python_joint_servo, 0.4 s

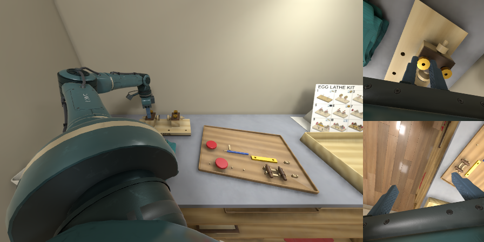R joints 126 22 -105 78 -57 96 -126, 479 -95 334, 0 0 -100, 0 100 0, 110. L joints 43 105 -61 71 106 -78 -50, 250 710 114, 0 0 -100, 30 95 0, 24. Torso joints 372. Base. Head 57 34. Camera 77 74 498, 45 69 -57, 84 -54 0
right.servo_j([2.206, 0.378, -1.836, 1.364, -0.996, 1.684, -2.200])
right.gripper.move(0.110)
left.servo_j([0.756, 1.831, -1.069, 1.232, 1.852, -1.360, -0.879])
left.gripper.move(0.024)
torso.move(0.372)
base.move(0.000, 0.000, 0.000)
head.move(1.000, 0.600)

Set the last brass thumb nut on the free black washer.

left.servo_j([0.800, 1.825, -1.094, 1.231, 1.834, -1.372, -1.767])
left.gripper.move(0.000)
